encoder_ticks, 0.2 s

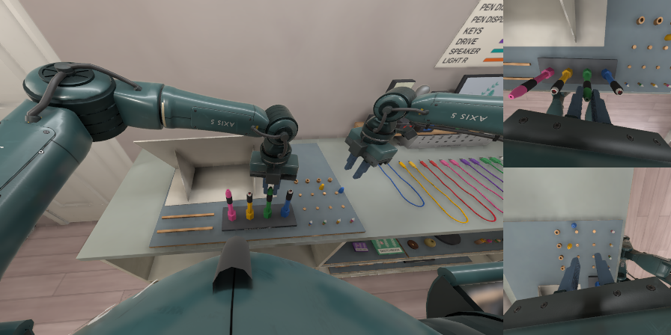R joints 114 65 -122 105 -83 78 -65, 438 -343 183, 0 0 -100, -98 -20 0, 28. L joints 100 0 -105 89 -79 75 -106, 395 -82 171, 0 0 -100, -21 -98 0, 16. Torso joints 407. Base. Head -4 46. Camera 110 -6 556, 70 -5 -71, -8 -100 0
3343,2782,663,3240,1105,2936,1308,28,3185,2044,855,3056,1145,2906,844,16,407,0,0,2048,1998,2566

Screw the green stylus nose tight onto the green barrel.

3342,2781,662,3240,1105,2935,1308,28,3167,2047,871,3054,1127,2922,528,14,407,0,0,2048,1999,2566
